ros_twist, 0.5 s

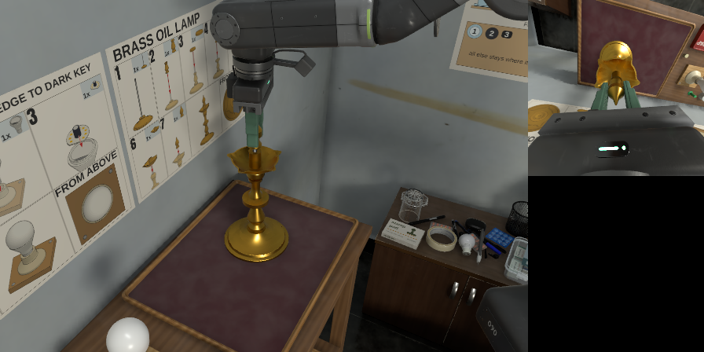R 556 -350 269, 0 0 -100, 31 95 0, 27. Camera 615 351 693, -9 -80 -59, -99 11 0

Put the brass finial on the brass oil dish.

twist: {linear: {x: 0.001, y: 0.000, z: -0.010}, angular: {x: 0.00, y: 0.00, z: 0.00}}
gripper: {position: 0.000}
